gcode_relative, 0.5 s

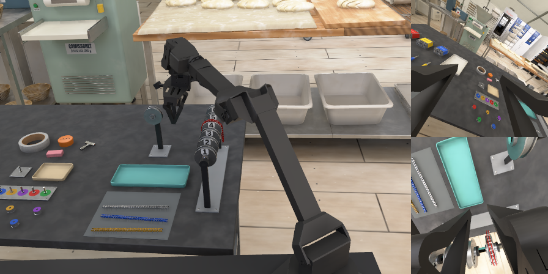R 528 -163 995, 4 11 -99, 99 -11 3, 26. L 256 485 1123, 98 -3 -21, 2 -97 25, 66. Camera -494 -313 1525, 86 6 -50, 3 -100 -7

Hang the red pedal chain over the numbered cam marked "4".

T1 G91 G1 X-4.1 Y5.3 Z63.1 A12.7 B-1.2 C0.1 S65.9
